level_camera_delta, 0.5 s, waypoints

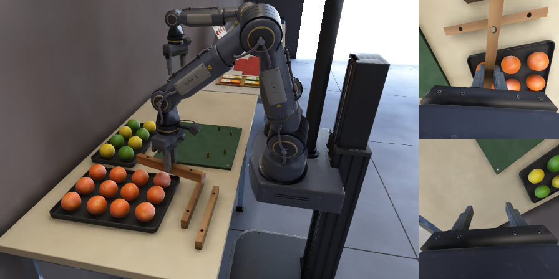R -148 397 1388, 0 100 0, -68 0 -73, 68. L -118 532 806, 0 100 0, -45 -1 -89, 17. Base. Camera 628, 0 48 88, 100 -1 0

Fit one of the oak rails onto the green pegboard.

R500500501 L547501697500527500483 B500500500
